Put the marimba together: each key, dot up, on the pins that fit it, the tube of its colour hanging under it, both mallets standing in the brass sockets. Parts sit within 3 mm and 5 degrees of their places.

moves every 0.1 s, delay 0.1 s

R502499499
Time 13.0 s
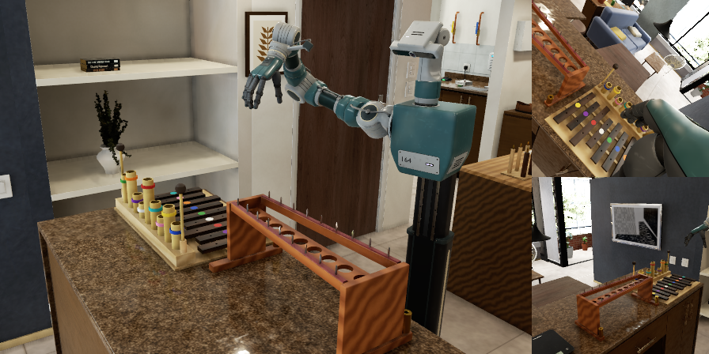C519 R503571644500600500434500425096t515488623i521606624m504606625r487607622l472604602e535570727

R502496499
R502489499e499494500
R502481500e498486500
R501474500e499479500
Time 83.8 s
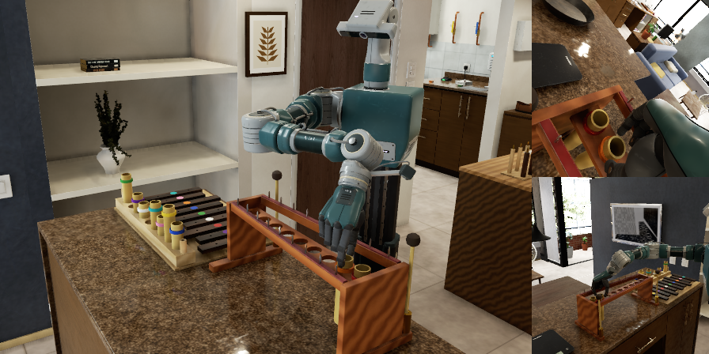C519 R545619487499600498454498411023t515521624i515574625m506543574r490540565l478539558e501576573

R495458506501500499500t500497500i500503500
R479469518501501499500
R462483532501502500500t500497500
R450494541501502500500e455500536
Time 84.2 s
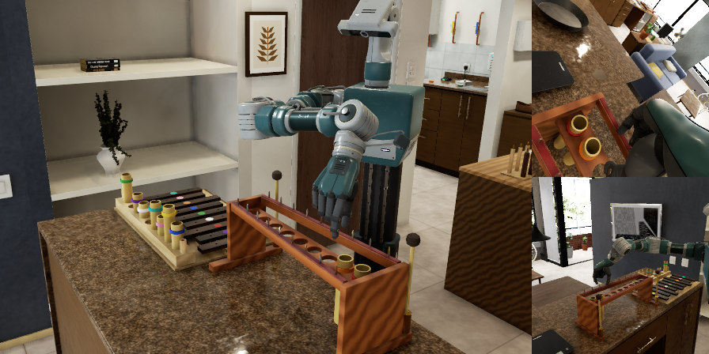C519 R539605492500600500453500412026t515518624i515576625m506543574r490540566l479539560e497569575

R448498543500502500500e454501543
R448500543500502500500e457502547
R450501542501502500500
R451499541501502500500
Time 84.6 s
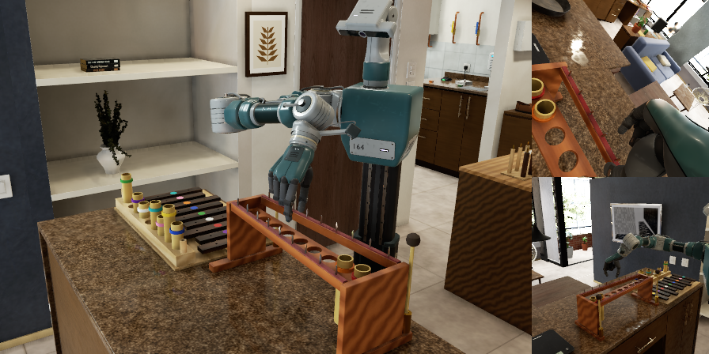C519 R517604509500600500451500413027t515518624i515576625m506543574r490540566l479539560e479569592

R450499541501503500500
R449500542e474504555
R449500542500502500500e477503559
R449500542500503500500e482501560
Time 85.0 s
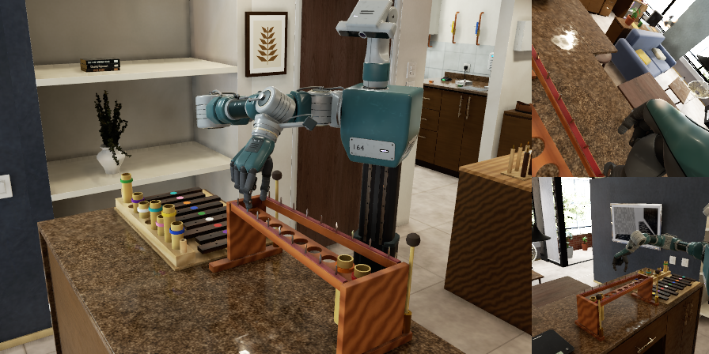C519 R495604526500600500448500415027t515518624i515576625m506543574r490540566l479539560e466572614

R450500542
R450500542501502500500
R450499542500502500500
R450500542500503500500
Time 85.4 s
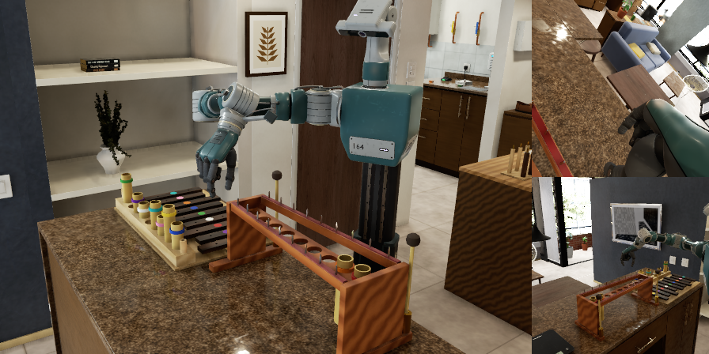C519 R474604543500600500445500416027t515518624i515576625m506543574r490540566l479539560e460572638

R450500542500503500500
R450501542500503501500
R452505543
R457513545501502500500
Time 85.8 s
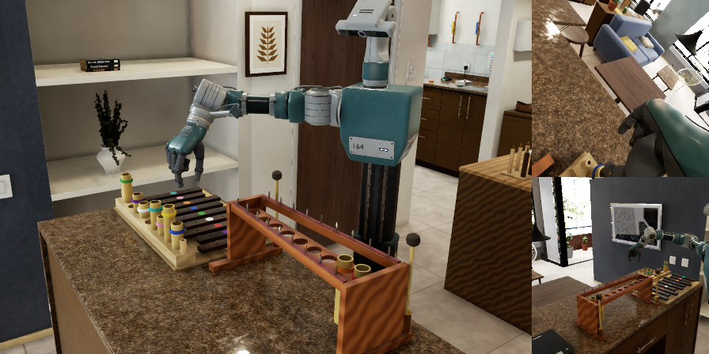C519 R453605560500600500442500418027t515518624i515576625m506543574r490540566l479539560e461574660

R464521544500502500500
R475531534500502500500
R485535523
R494533510
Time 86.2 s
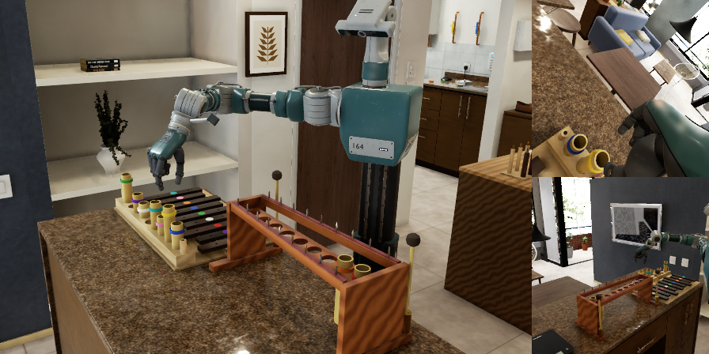C519 R439615576501600500440500420027t515517624i515576625m506543574r490540566l479539560e466574677

R499525504
R502514500
hold
hold
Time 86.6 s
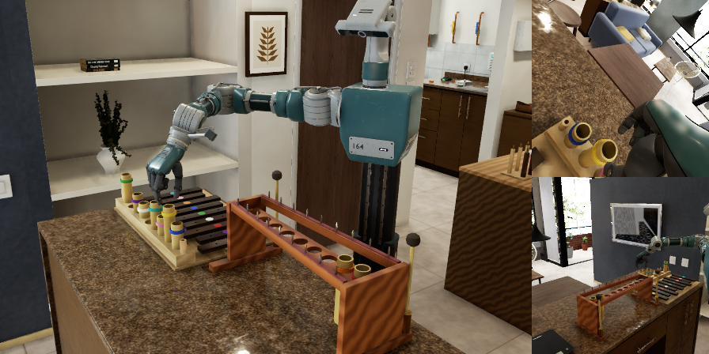C519 R437624577501600500440501420027t515517624i515576625m506543574r490540566l479539560e467574679

R502499501
R502500501
R502507501
R502513500
R502516500
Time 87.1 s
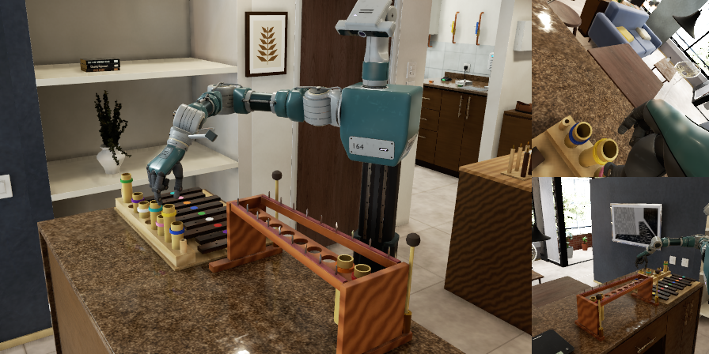C519 R437625578500600500440500420027t515517624i515576625m506543574r490540566l479539560e467574679

R502514501
R502509501500500501500
hold
hold
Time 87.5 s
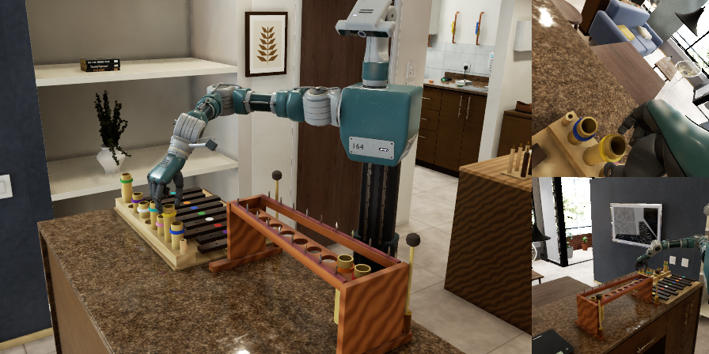C519 R437631578500600500440501420027t515517624i515576625m506543574r490540566l479539560e467575679

Rt500503500i500498500
Rt500505500i500495500
Rt500505500
Rt500504500i500496500
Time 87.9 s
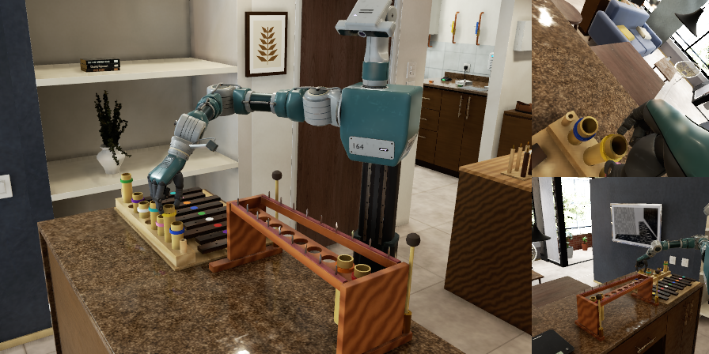C519 R438631578500600500440500420022t515521624i515573625m506543574r490540566l479539560e467575679

Rt500504500i500496500
Ri500496500
Rt500503500i500496500
Rt500499500i499500500
Rt500504499i500496499l500500499
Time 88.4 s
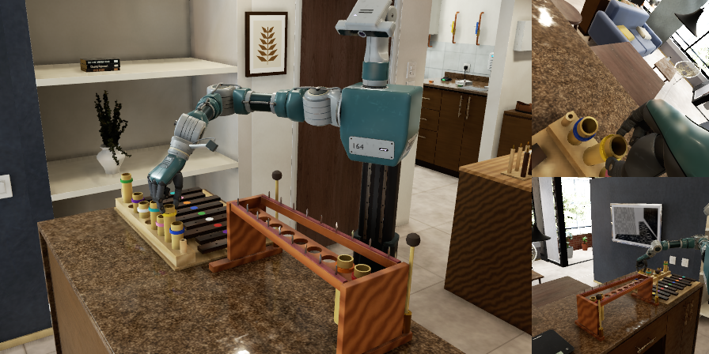C519 R438631578500600500440500420017t515524624i515570625m506543574r490540566l479539560e467575679

Rt501509498i501491498m500500497r500500497l500500498
R501498500t501513497i502487497l501500497
R501491500m500500497r500500497
R502483500t501512497m500500497r500500497l501501497
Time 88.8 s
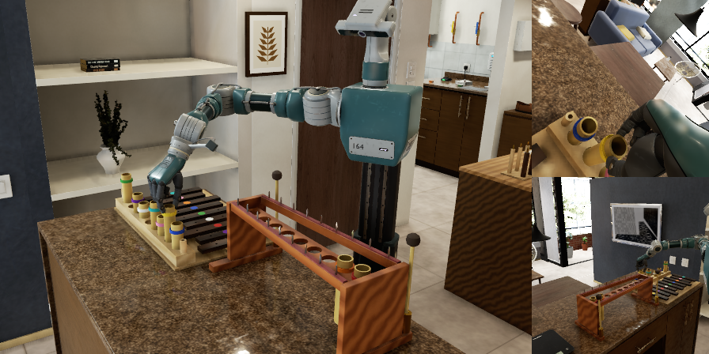C519 R437631578500600500440500420015t515526624i515567625m507543571r490540564l479539557e467575679

R503477501m500500497r500500497
R503476501m500500497r500500497l500500498
R502478501i501488497m500500497r500500497l500500498
R502483501
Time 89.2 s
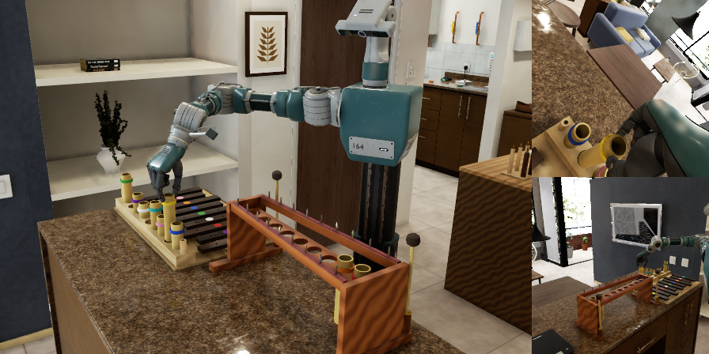C519 R438623578500600500440500420014t515526624i516568625m507543568r490540561l479540555e467574680

R501490500m500500497r500501497l500501498
hold
hold
Rm500501498r500501499l500501499
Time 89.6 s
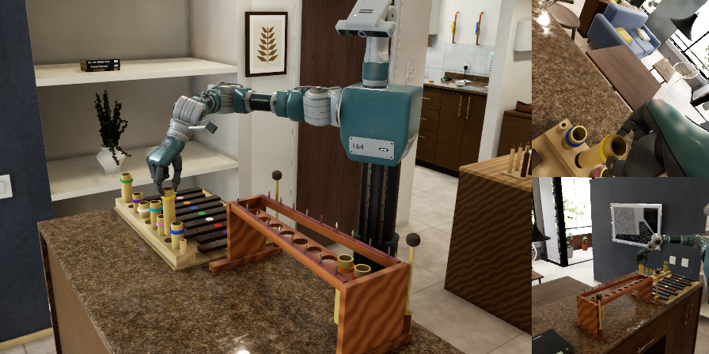C519 R437619578500600500440500420014t515526624i515567625m507543565r490540557l479540552e467574679

hold
hold
Rm500501499r499502499l500501499
R502498500
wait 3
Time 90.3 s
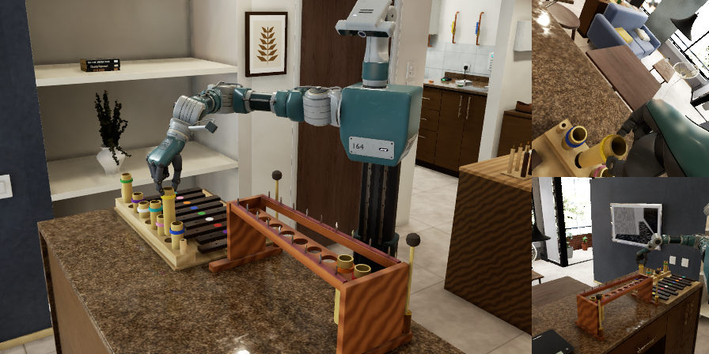C519 R437618578500600500440500420015t515526624i515567625m507545562r490543556l478542551e467574679

R511493506
R521486511
R530479516500499500500
R534474517
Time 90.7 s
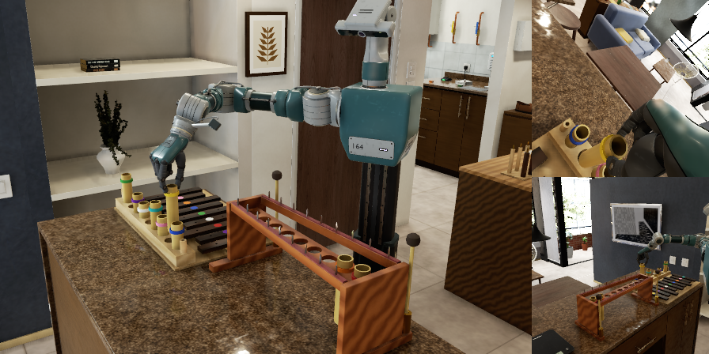C519 R441616579500600500440500420015t515526624i515567625m507545562r490543556l478542551e468573682

R535464513500498500500
R534455506
R532447497
R531444490500499499500
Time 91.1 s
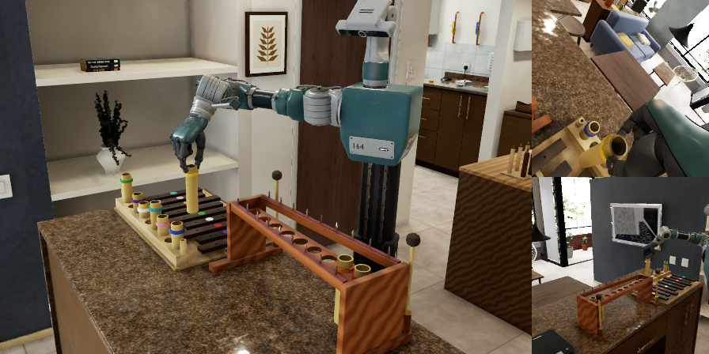C519 R454602585499600500442499419015t515526624i515567625m507545562r490543556l478542551e470571686

R534448482500498499500e484495462
R539456474
R543470463501498500500e484487444
R545484455501497500500e488486439
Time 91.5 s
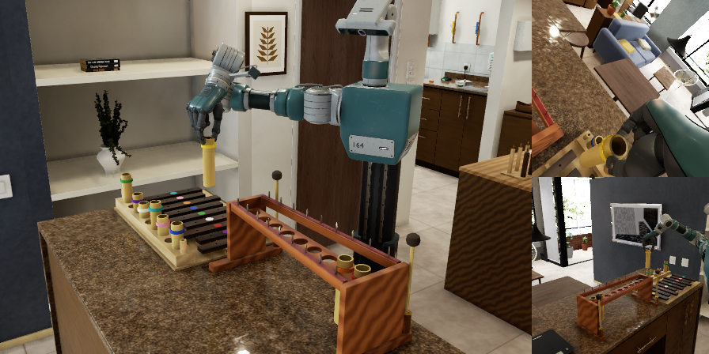C519 R467582578500600499443499418015t515526624i515567625m507545562r490543556l478542551e464570671

R545492452500497500500e493487440
R545497451500497500500e498490437
R544499451500498500500e502490439
R544500451500498500500
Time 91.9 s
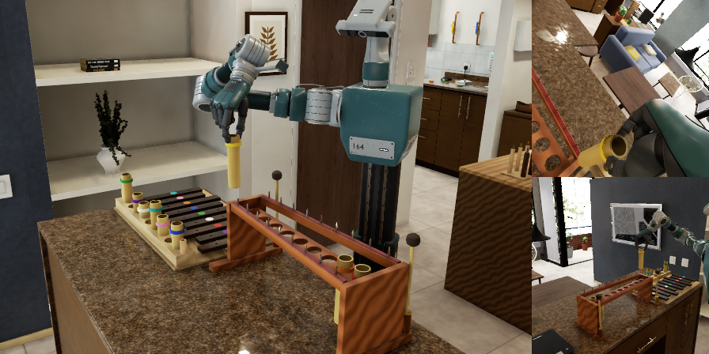C519 R485577559500600500446500416015t515526624i515567625m507545562r490543556l478542551e460564645

R544499451499498500500
R544499451499497500500
R544500451
R544500452500498500500e525491447
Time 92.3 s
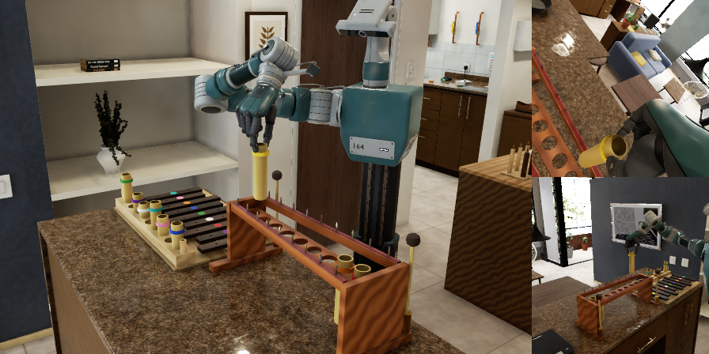C519 R502577539500600500449500414015t515526624i515567625m507545562r490543556l478542551e465560618

R544499452500497500500e529490450
R543499452e532491453
R543500451499498500500
R543500452499498500500
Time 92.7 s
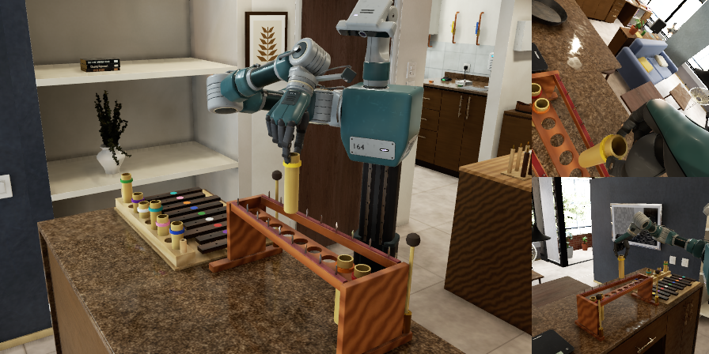C519 R520578518500600501452501412015t515526624i515567625m507545562r490543556l478542551e477556597

R538507458499498500500
R531515465499498500500
R520524478
R511527489499499500500e506512492
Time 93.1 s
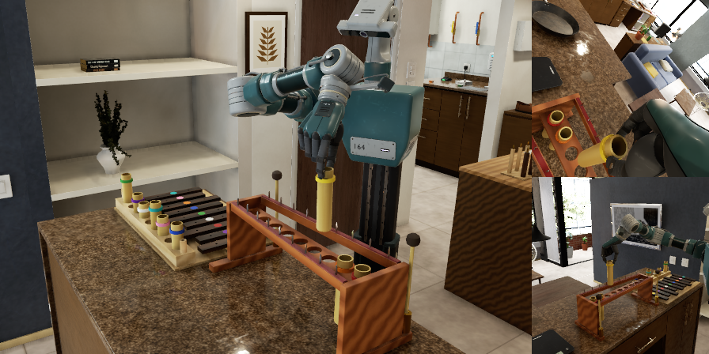C519 R535581500500600501454501411015t515526624i515567625m507545562r490543556l478542551e492556581

R504527497
R502521500
R501513501
hold
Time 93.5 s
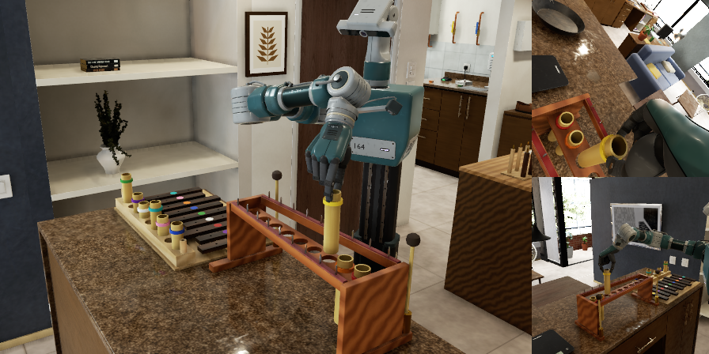C519 R538591497500600501455500411015t515526624i515567625m507545562r490543556l478542551e493561579

hold
hold
R501503501
R501506501499500500500
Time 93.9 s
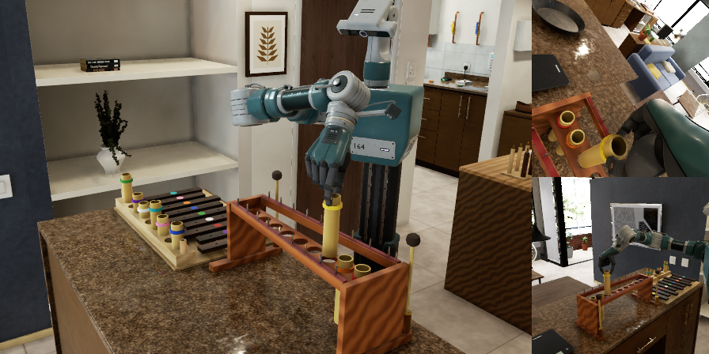C519 R538592497500600500455500411015t515526624i515567625m507545562r490543556l478542551e493562579

R501507501
R501505501
R502505501
R502505501
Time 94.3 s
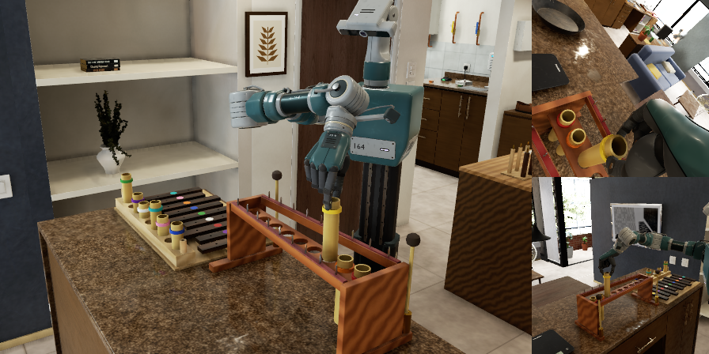C519 R538594497500600499455500411015t515526624i515567625m507545562r490543556l478542551e492563580

hold
R502501501
hold
hold
R502510500
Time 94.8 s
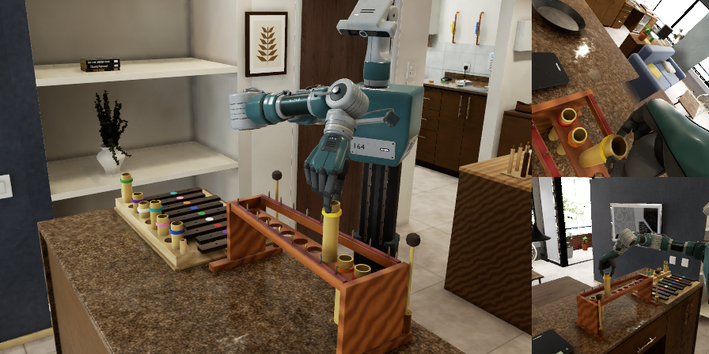C519 R538596497500600499455499411015t515526624i515567625m507545562r490543556l478542551e492564580

R502522500500501501500
R501534500
R501538500e497519501
R501540501e497520501
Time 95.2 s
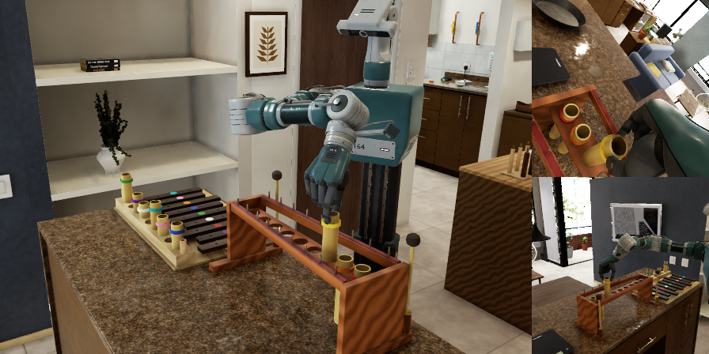C519 R538604497499600499454499411015t515526624i515567625m507545562r490543556l478542551e492568579

R502538501500500500500e498517501
R502531501
R502519500t501509498i502491498
R502509500t500503499i500497499
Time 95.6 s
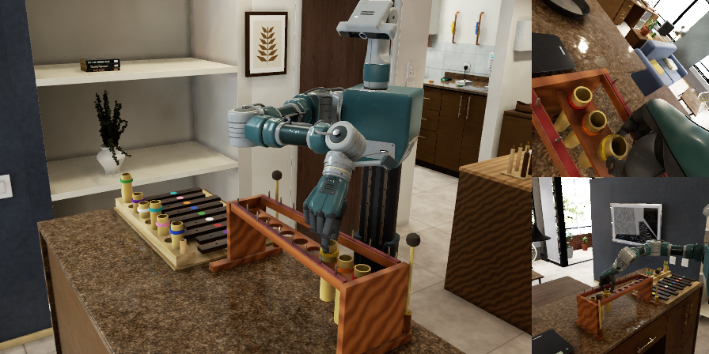C519 R538620497499600500454500411015t515526624i515567625m507545562r490543556l478542551e491575580

R502503501t500499500i500501500
Rt500499500i500501500
Rt500498500i500502500
Rt500498500i500502500
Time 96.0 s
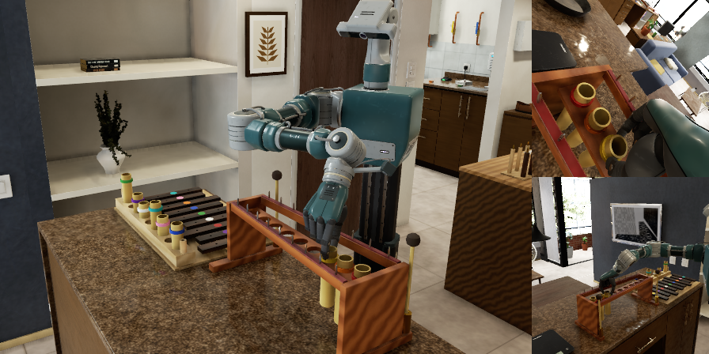C519 R538622497499600500454499411018t515524624i515569625m507545562r490543556l478542551e491577580

Rt500498500i500502500
Rt500498500i500502500m500499503r500499502l500499501
Ri500502500m500499506r501497503l501497503
Rr500498506l501497505
Rt500499500m500500506r500499504
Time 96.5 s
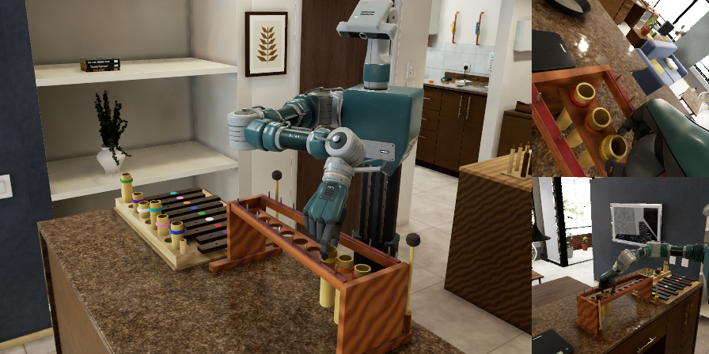C519 R538622497499600500454500411021t515522624i515572625m507544565r490541558l478541552e491577580

Rm500500506r500500503l500500505
Rr500500502
R502498501m500500503r500500502
R502488501r500500502l501500502
